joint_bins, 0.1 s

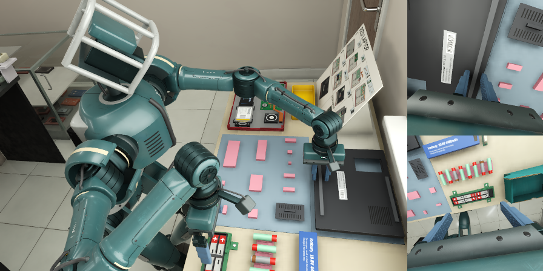R joints 114 71 -82 114 -68 115 -131, 351 -325 254, -1 0 -100, 0 -100 0, 110. L joints 87 2 -91 44 89 -87 -48, 596 36 41, 0 0 -100, -100 0 0, 26. Torso joints 268. Base. Camera 507 -690 866, -26 71 -66, 97 21 -15

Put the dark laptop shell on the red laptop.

128 128 128 128 128 128 128 255 128 128 128 128 128 128 128 16 128 128 128 128
